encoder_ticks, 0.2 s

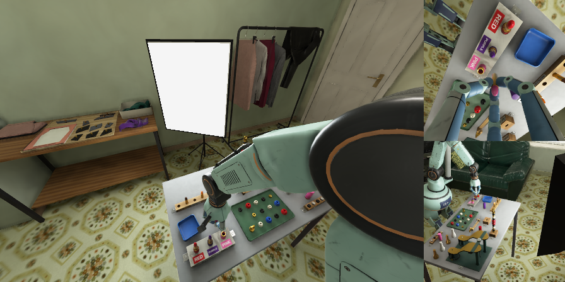R joints -20 7 128 -6 34 10, 317 121 120, 0 1 -100, 97 24 0, 8, tips 0 -11 146, 11 6 146, -11 6 146. Torso joints 194. Base. Camera 62 192 709, 79 -16 -59, -20 -98 0
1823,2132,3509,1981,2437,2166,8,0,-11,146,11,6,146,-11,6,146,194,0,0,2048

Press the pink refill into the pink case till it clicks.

1845,2112,3559,1975,2409,2163,0,0,-3,142,0,0,140,0,0,140,194,0,0,2048
